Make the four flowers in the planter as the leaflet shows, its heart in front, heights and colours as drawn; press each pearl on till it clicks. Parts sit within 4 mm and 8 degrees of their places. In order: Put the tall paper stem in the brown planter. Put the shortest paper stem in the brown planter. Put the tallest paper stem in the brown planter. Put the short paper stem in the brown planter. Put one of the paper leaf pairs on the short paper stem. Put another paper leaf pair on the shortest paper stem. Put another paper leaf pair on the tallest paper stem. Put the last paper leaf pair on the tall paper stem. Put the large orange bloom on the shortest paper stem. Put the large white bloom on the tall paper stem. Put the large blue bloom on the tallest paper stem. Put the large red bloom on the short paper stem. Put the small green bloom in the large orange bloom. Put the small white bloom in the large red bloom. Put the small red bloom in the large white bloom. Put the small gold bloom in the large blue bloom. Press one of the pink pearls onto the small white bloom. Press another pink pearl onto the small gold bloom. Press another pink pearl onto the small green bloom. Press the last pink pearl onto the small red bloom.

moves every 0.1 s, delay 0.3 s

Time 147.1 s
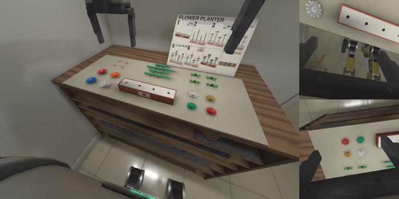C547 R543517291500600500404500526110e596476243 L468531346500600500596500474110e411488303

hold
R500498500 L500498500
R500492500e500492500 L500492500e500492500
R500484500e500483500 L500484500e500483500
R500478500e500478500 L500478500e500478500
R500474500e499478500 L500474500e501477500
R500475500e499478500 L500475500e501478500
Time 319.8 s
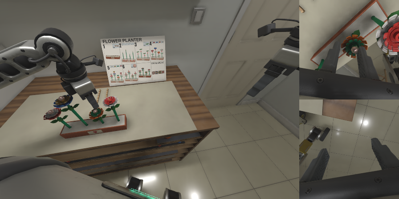C547 R582553311500600500583500556078e615507248 L440576318500600499571500430032e378541286

L472509518501481500500
L469511515500481501500
L467513513500482501500
L467513512500482500500
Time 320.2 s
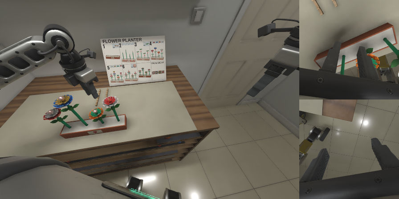C547 R582553311500600500583500556078e615507248 L433577330500600500588499453032e379541286

L467513512501481500500
L467513513501481500500
L467513513500482500500
L467513513500482500500
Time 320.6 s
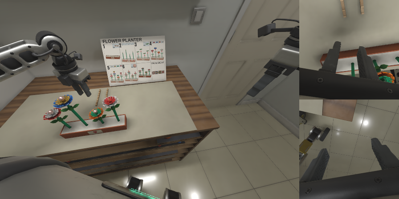C547 R582553311500600500583500556078e615507248 L419583336500600499598500480032e375537280

L467513513500481500500
L467512513501481501500
L468513513500482501500
L467513513500482500500
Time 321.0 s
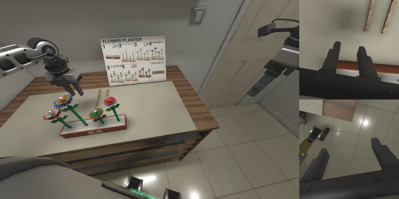C547 R582553311500600500583500556078e615507248 L406588341500600500600500505032e373534277

L467513513500481500500
L467513512501481501500
L468513513501481501500
L467512513500481500500
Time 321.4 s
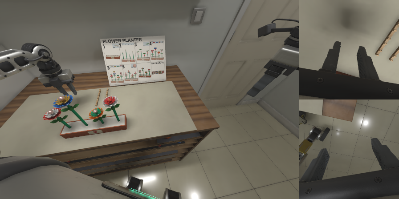C547 R582553311500600500583500556078e615507248 L390594348500600499593500536032e374536277

L467512514500482500500
L467513513501482501500
L469514512501483501500
L473515511500485500500
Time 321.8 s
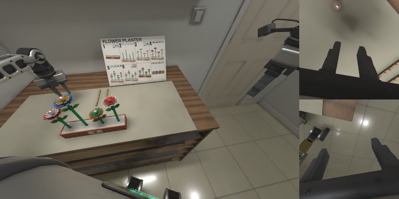C547 R582553311500600500583500556078e615507248 L377599352500600500581500558032e376541281

L485514507500491500500
L495511502
L499506500
hold
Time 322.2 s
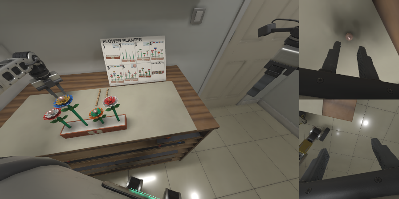C547 R582553311500600500583499556078e615507248 L362606358501600500561500579032e382546290

hold
hold
L500506500
L500512500
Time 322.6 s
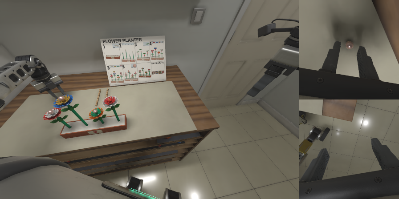C547 R582553311500600500583500556078e615507248 L361609359500600500559500581032e383547291

L501512501
L501507500
L500503500
hold
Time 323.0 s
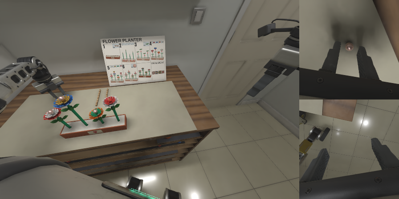C547 R582553311500600500583500556078e615507248 L361612359500600500559500581032e384548291

hold
L500500500500500500477
hold
hold
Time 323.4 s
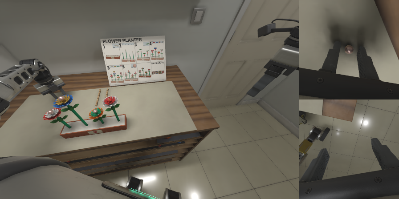C547 R582553311500600500583500556078e615507248 L361614359500600500559500581032e384549291

hold
L500498500
L501489499
L505480498
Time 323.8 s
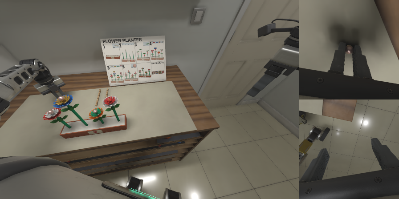C547 R582553311500600500583500556078e615507248 L361614359500600500559500581015e384549291

L518475492
L533474485
L542475480
L545476479
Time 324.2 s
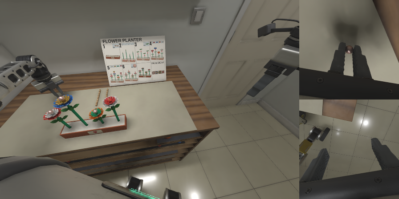C547 R582553311500600500583500556078e615507248 L363608358500600500559500581015e383547290

L546477479
L545477479
L545476479
L545476480
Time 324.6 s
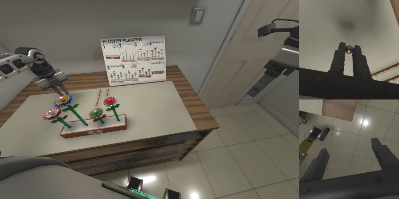C547 R582553311500600500583500556078e615507248 L378598351499600501559500581015e374538279

L545477480
L545477480
L545476480
L545476480
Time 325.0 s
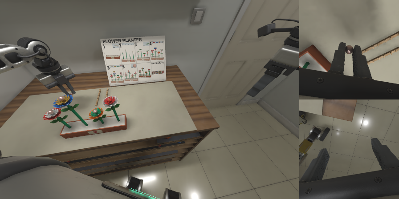C547 R582553311500600500583500556078e615507248 L397588342500600500559500581015e372531274

L545477480
L545477480
L545476481e517518530
L545477481e520509533
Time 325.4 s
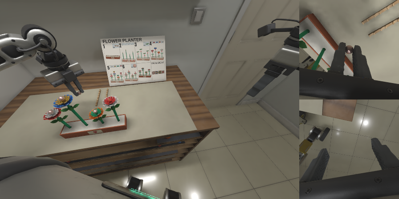C547 R582553311500600500583500556078e615507248 L417578333500600500559500581015e373533276

L544477481e523500535
L544477480e524492535
L544478480e526485534
L540482482e527481530
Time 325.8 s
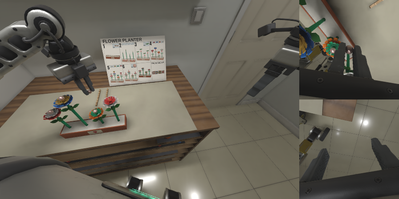C547 R582553311500600500583499556078e615507248 L436567324500600500559500581015e380540288

L528498488e514487516
L514513494e503493503
L505517498e496500497
L501513499e496500496
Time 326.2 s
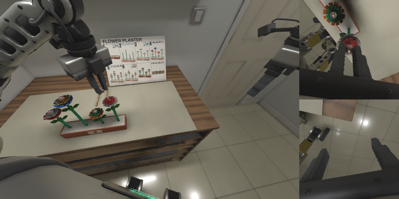C547 R582553311500600500583500556078e615507248 L456558315499600501559500581015e391534303

L500508500
hold
hold
hold
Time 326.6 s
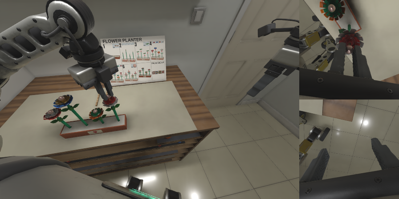C547 R582553311500600500583500556078e615508248 L459564314500600500559500581015e391533303

L500502500
L500504500e497497498
L500506500e498496498
L500507501e496497497
L500507500
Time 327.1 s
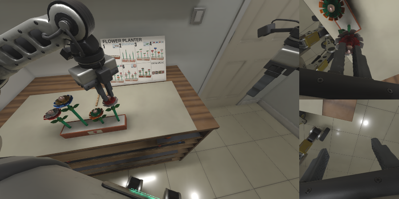C547 R582553311500600500583500556078e615508248 L459564314500600500559500581015e391533303

L500507500
L500508500
L499509500
L499504499
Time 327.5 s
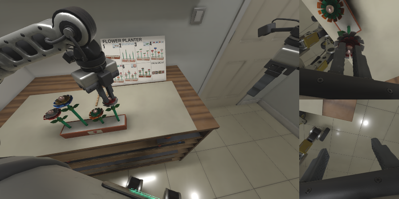C547 R582553312500600500583500556078e615507248 L459567314500600500559500581015e390531302

L499500499
hold
L500500500
hold
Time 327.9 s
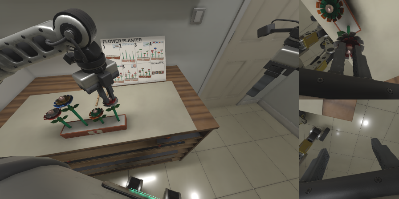C547 R582553312500600500583500556078e615508248 L459568314500600500559499581015e389532302

hold
L500500500500500500510
L500500500500500500507
hold
hold
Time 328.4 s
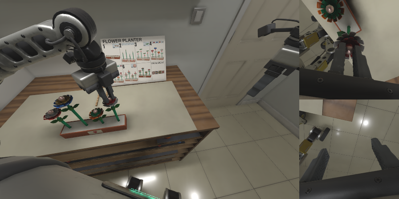C547 R582553311500600500583500556078e615507248 L458567314500600500559500581015e390532302

L500498500
L500491500
L499484500500500500536
L494483501
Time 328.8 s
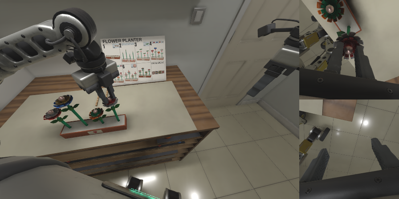C547 R582553311500600500583500556078e615507248 L458568314500600500559500581022e390532302

L488486503500500500538
L487492504
L490497503
L495500501
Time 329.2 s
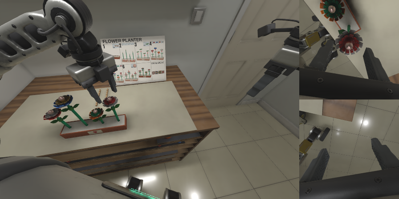C547 R582553311500600500583500556078e615507248 L458563314500600500559500581056e390530302

hold
hold
hold
hold
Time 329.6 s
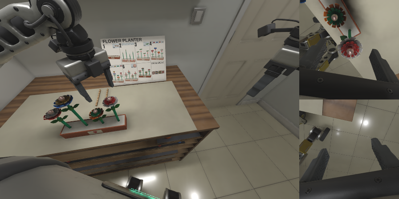C547 R582553311500600500583500556078e615507248 L453560315500600500559500581080e387529299

hold
hold
hold
hold
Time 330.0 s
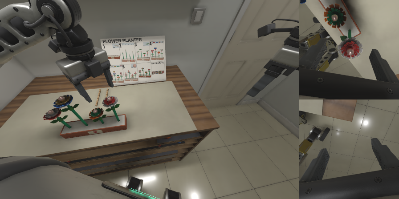C547 R582553311500600500583500556078e615507248 L453560315500600500559500581080e387529299

hold
hold
hold
hold
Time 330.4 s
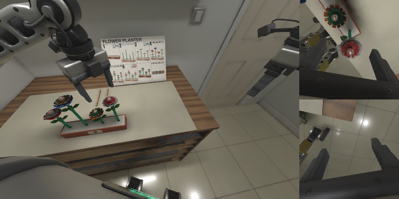C547 R582553311500600500583500556078e615507248 L453560315500600500559500581080e387529299

done
